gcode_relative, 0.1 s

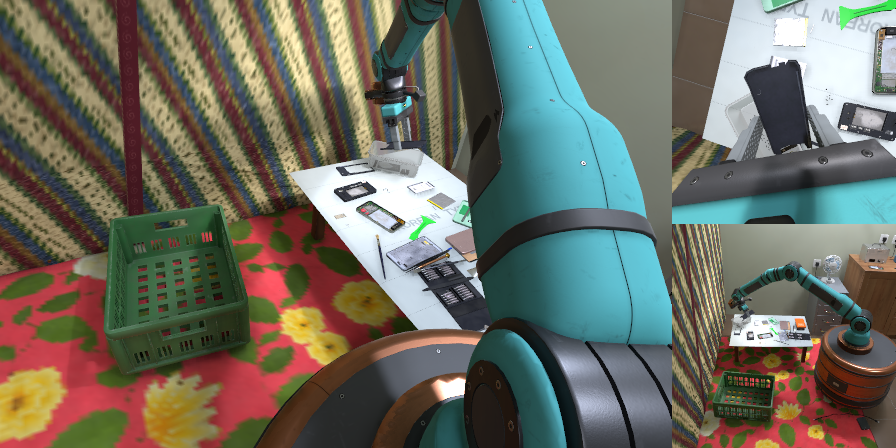R 870 -511 373, -33 -19 -93, -49 87 0, 62. Camera 41 234 903, 66 -43 -62, -48 -87 10

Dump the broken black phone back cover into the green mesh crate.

G91 G1 X-1.0 Y24.6 Z-1.0 A0.3 B-0.7 C0.0 S52.5
